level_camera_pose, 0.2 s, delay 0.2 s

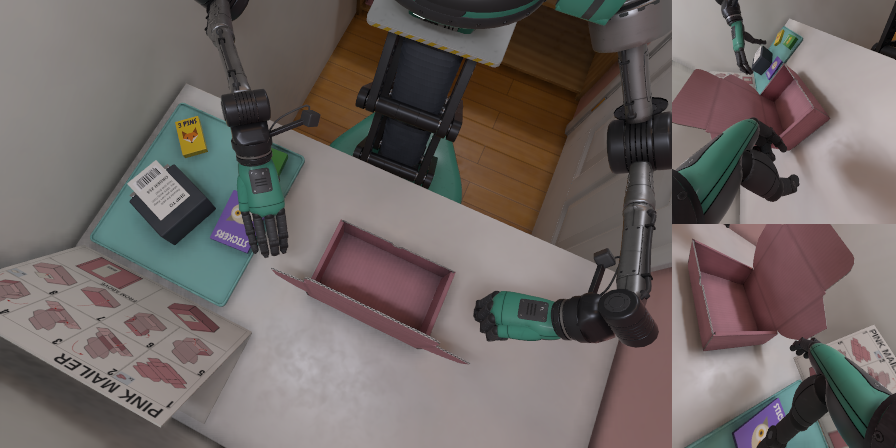R -127 768 249, -12 99 -8, 25 -5 -97, 96, tips 15 -28 114, 21 123 113, 4 124 114, -12 125 110, -29 120 89. L 274 768 46, -8 97 -24, 93 -1 -37, 24, tips 15 -19 124, 15 -72 125, 6 -44 74, -10 -40 66, -21 -39 59. Base. Camera 1696, -1 96 29, 100 1 0
R468692312488599492525495403096t500500500i500500500m500500500r500500500l500500500 L569692262492597476593499463024t500500500i500500500m500500500r500500500l500500500 B500500500

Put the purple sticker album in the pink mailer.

R454693315496600500482499402096t500497498i500502499m500501500l500501500 L568692262492597476593499463002t501480496i501519496m500500497r499500497l501499499
